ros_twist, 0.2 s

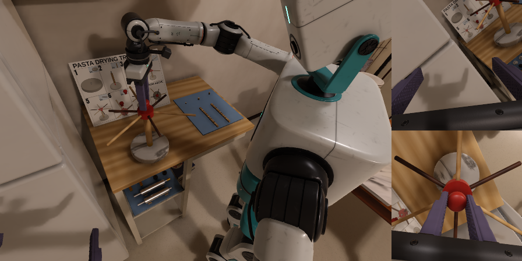R 540 17 262, 0 0 -100, -41 91 0, 32. L 383 460 317, 74 -58 -33, -67 -61 -43, 128. Base. Camera 143 439 716, 28 -64 -72, -88 -48 9

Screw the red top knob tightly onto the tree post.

right_twist: {linear: {x: 0.000, y: 0.000, z: 0.000}, angular: {x: 0.02, y: 0.01, z: 0.01}}
right_gripper: {position: 0.000}
left_twist: {linear: {x: 0.000, y: 0.000, z: 0.000}, angular: {x: 0.00, y: 0.00, z: 0.00}}
left_gripper: {position: 0.128}
cmd_vel: {linear: {x: 0.000, y: 0.000}, angular: {z: 0.00}}
